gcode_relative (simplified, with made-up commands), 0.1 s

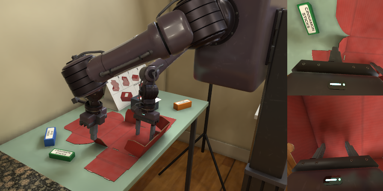R 412 -56 16, 0 13 -99, 100 2 0, 66. L 517 155 72, 7 1 -100, 10 -100 -1, 0. Base. Camera -167 759 632, 54 -75 -39, -81 -59 1

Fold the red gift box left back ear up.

T1 G91 G1 X0.0 Y0.0 Z0.0 A0.0 B0.0 C0.0 S66.1
T2 G91 G1 X0.9 Y-7.0 Z-0.5
